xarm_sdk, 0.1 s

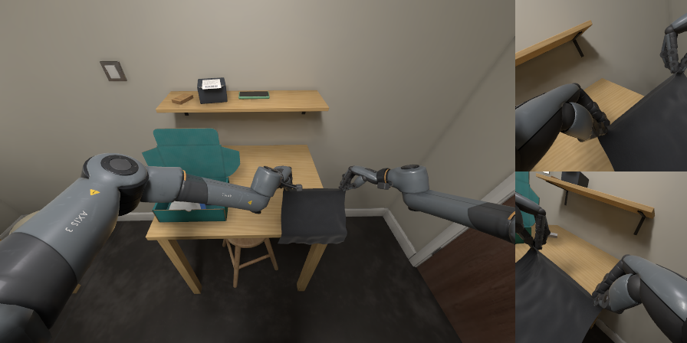R 653 -334 903, 8 39 -92, 92 32 22, 0, tips 16 40 124, 24 49 124, 6 52 127, -13 48 121. L 652 -119 904, 15 -29 -95, -95 22 -22, 0, tips 13 -41 124, 24 -49 125, 6 -51 125, -13 -47 121. Base. Head 0 42. Camera 134 0 1451, 74 0 -67, 0 -100 0
right.set_servo_cartesian([653.0, -334.2, 903.4, 166.7, -19.5, 113.4])
right.set_gripper_position(0)
right.move_thumb(15.5, 40.1, 124.3)
right.move_index(23.6, 48.8, 124.4)
right.move_middle(5.6, 51.6, 126.5)
right.move_ring(-12.6, 48.0, 121.3)
left.set_servo_cartesian([652.3, -119.4, 904.2, -167.2, -13.8, -106.3])
left.set_gripper_position(0)
left.move_thumb(13.4, -41.3, 123.8)
left.move_index(23.7, -49.5, 124.6)
left.move_middle(5.6, -51.2, 125.4)
left.move_ring(-12.6, -47.2, 120.5)
base.move(0.0, 0.0, 0.0)
head.move(0.0, 42.0)

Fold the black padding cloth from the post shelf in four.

right.set_servo_cartesian([663.8, -334.6, 897.9, 166.7, -19.3, 113.3])
right.move_thumb(21.2, 72.0, 108.9)
right.move_index(22.3, 31.8, 116.4)
right.move_middle(5.6, 39.4, 120.1)
right.move_ring(-12.7, 48.2, 121.3)
left.set_servo_cartesian([663.6, -118.6, 898.9, -167.1, -13.8, -106.3])
left.move_thumb(20.7, -71.7, 109.8)
left.move_index(21.8, -30.9, 116.1)
left.move_middle(5.6, -41.7, 120.0)
left.move_ring(-12.7, -47.8, 120.9)
base.move(0.2, 0.0, 0.0)
head.move(-0.1, 42.0)
